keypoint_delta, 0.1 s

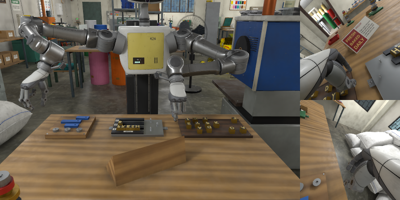R -476 346 891, 1 100 0, -69 1 -72, 29, tips 15 28 134, 25 73 135, 7 73 135, -11 44 72. L 109 405 911, 0 100 -3, -11 3 99, 15, tips 15 -29 134, 17 -72 135, 7 -48 78, -11 -43 71. Base. Camera 478, 0 34 94, 100 0 0

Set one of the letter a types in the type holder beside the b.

R500500500497499497503499503t499500500i500500500m500500500r500500500 L574501493501499495501500504t499500500i501501500m500501501r500500500 B500500500
